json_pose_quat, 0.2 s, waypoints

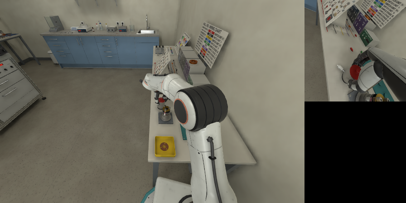R 687 254 70, 1 0 -100, 83 -55 1, 52, tips 21 29 177, 34 102 178, 8 102 178, -14 57 86, -30 57 78. Camera 23 177 682, 72 17 -68, 23 -97 0
{"arm": {"position": [0.687, 0.254, 0.070], "rotation": [0.002, 0.880, 0.474, 0.004], "gripper": 0.052, "thumb": [0.021, 0.029, 0.177], "index": [0.034, 0.102, 0.178], "middle": [0.008, 0.102, 0.178], "ring": [-0.014, 0.057, 0.086], "little": [-0.030, 0.057, 0.078]}}

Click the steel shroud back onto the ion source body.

{"arm": {"position": [0.686, 0.253, 0.084], "rotation": [-0.002, 0.885, 0.466, 0.005], "gripper": 0.037, "thumb": [0.023, 0.054, 0.171], "index": [0.033, 0.089, 0.176], "middle": [0.008, 0.090, 0.174], "ring": [-0.015, 0.058, 0.083], "little": [-0.030, 0.058, 0.076]}}
